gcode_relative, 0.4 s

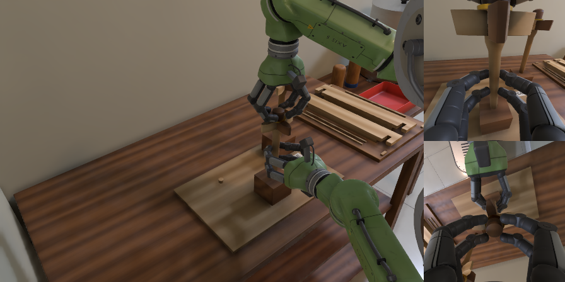R 463 141 1032, 0 0 -100, 13 99 0, 18, tips 18 -17 131, 18 17 131, -18 17 130, -18 -17 131. L 458 141 926, 98 0 -21, 0 -100 0, 12, tips 19 13 146, 18 -14 146, -18 -14 146, -18 14 146. Base. Camera -97 543 1466, 74 -31 -59, -42 -91 -5

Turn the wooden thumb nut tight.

T1 G91 G1 X-0.5 Y-0.1 Z-0.3 A0.1 B0.0 C47.3 S17.9
T2 G91 G1 X0.0 Y0.0 Z0.0 A0.0 B0.0 C0.0 S0.0
